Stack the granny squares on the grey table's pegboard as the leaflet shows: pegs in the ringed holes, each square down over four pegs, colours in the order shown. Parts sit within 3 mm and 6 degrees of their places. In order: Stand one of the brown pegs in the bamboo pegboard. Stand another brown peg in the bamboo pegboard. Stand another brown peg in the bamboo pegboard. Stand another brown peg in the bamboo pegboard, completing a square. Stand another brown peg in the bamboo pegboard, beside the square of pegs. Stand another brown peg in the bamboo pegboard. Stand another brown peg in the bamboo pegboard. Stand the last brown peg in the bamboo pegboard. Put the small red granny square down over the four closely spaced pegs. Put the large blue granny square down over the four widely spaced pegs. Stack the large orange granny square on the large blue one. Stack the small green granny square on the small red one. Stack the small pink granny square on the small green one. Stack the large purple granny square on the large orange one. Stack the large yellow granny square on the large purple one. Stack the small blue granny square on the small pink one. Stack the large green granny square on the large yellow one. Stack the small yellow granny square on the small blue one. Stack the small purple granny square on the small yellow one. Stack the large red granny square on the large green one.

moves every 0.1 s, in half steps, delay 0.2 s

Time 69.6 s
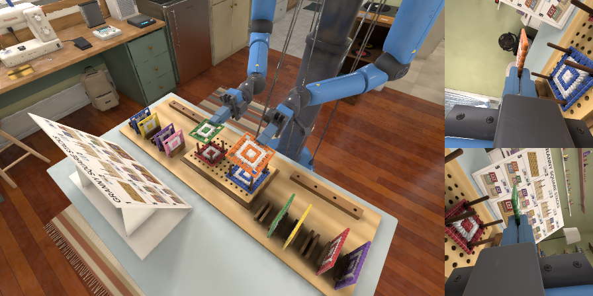C551 R495625373436508424485401503006e541599497 L529625351437508422495599514006e640599418

R505538503504498518500 L499538509483502493500
R501530502501500508500 L498528507491500497500
R499516503 L497514505
hold
R499502504500500500500
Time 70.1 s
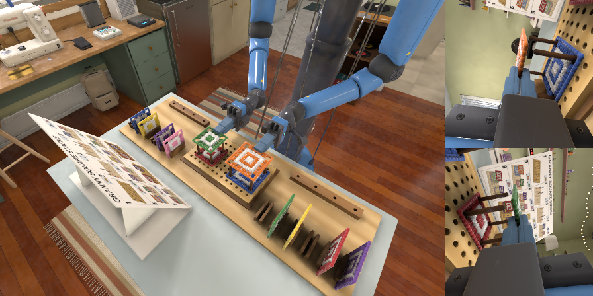C551 R497633372436500423500400500006e540600492 L529633352437500422500600500006e635599417

hold
R499506503 L499502504
R497514503 L501512502
R497522503 L500520500
R497528503504500499500 L498526501503500497500
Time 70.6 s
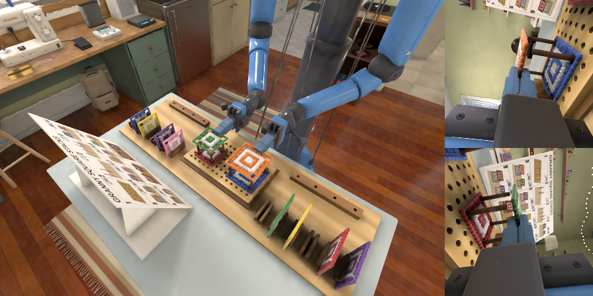C551 R497634372436500423499400500006e540600492 L529634352437500422500600500006e635599417

R499532503506500494500 L497530503508500493500
R499534503512500490500 L497532505512500490500
R499534503515500489500 L497532505513500489500
R499530503513500489500 L497528505513500489500
R499524503510500491500 L499522504512500490500
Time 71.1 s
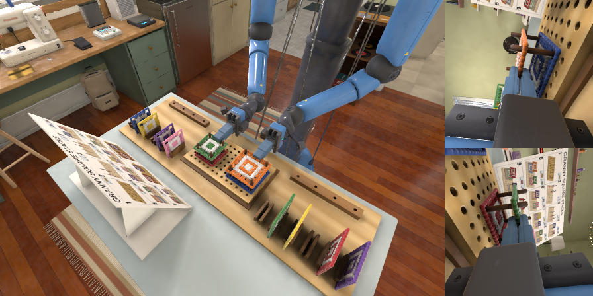C551 R497643372437511423493401492006e540600490 L529643352437511423507599508006e634599417

R499514503
hold
hold
R499502504500500500510 L499500503500500500510
hold
hold
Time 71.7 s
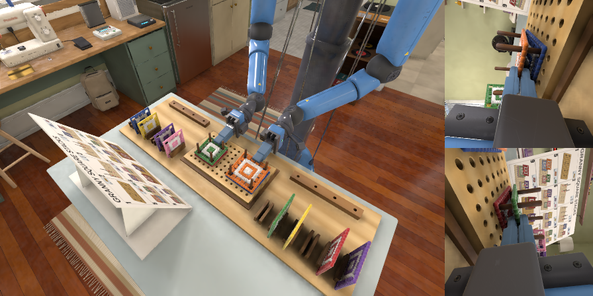C551 R497646372437517424489401487006e540600490 L529645352438517424511598513006e634599417

L497500505
hold
hold
hold
R497502503510500493500 L501502502508500493500
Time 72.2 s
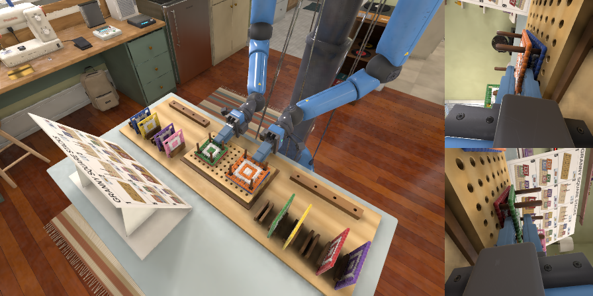C551 R497646372437517424489401487016e540600490 L529646352438518424511598513016e634599417

R496504501520500483500 L501502502520498483500
R496502501525500479500 L499500503525500479500
R499502503526500477500 L497502505527500479500
R501504502528500476500 L499504504527500479500
R499506503528500476500 L499504504526500477500
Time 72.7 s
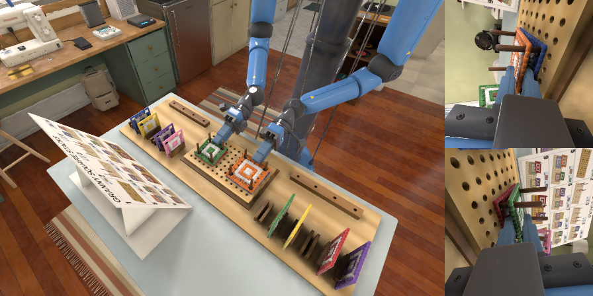C551 R496646372441539429475408470016e541600492 L529646352442539428524592530016e635599418

R501506502528500476500 L498504507528500476500
R501506504528498476500 L498504507530502476500
R502504506528498476500 L501504508528502476500
R505504509530500476500 L504506511528500476500
R511502513527500479500 L507504517527500479500
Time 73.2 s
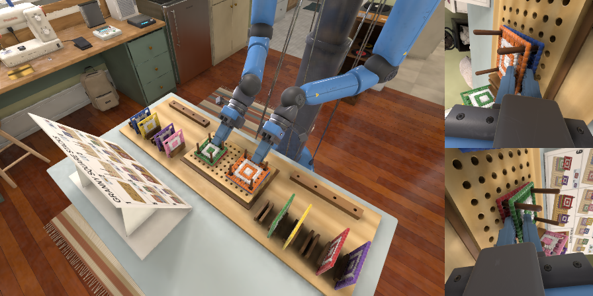C551 R496647372452565441459424450016e540600488 L529646352452565441541576550016e631600417

R512502519522500483508 L511502520522500483508
R513478521515506481500 L513480521521494487500
R511442522512516477500 L512440519523484493500
R505430515505524477500 L512428511525476498500
R496442508500530479500 L512442498522470503500
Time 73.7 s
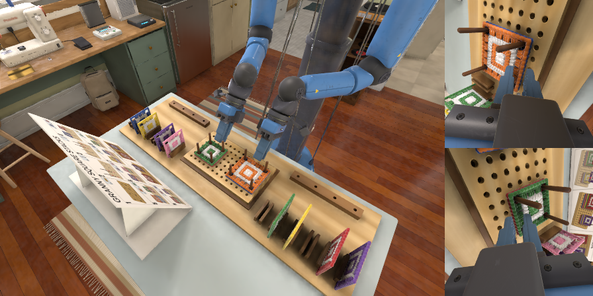C551 R500641376466585459441447439016e539600480 L532640356466585459549553569024e624600415

R490456503498532480500 L511456488518468505500
R488462502496532482500 L510462484516468505500
R484468501498532482500 L514466472516466505500
R475476502498532482500 L526472456516466505500
R465486503499532484500 L537480438516468503500
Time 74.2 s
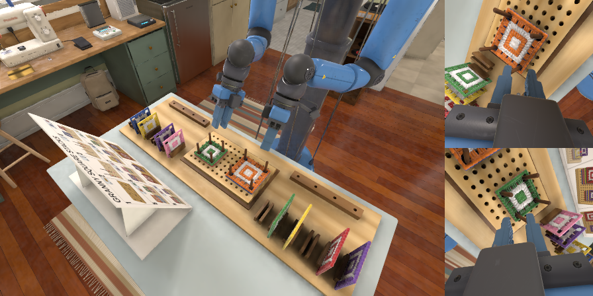C551 R499629377472590466420458458024e537600474 L535628353472590466526541587024e619600412

R459496505501532485500 L546488422515468501500
R457500503503532484500 L550490415515468500500
R454500502503532484500 L552490412516468499500
R453500503503532484500 L552492412516468499500
R455500504503532484500 L550490413515468500500
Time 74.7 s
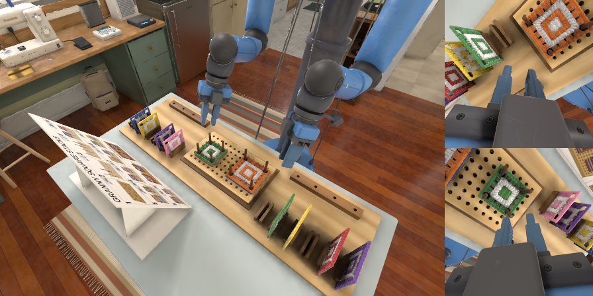C551 R487626376478594476404474488024e530597463 L548623330480595474493525597024e610598402

R455500504503532484500 L550490415515468500500
R455500504503532484500 L551490416514468498500
R457502503503532484500 L548492420514468498500
R459504503504534486500 L545496423514468498500
R462506500505534488500 L540500428513466496500
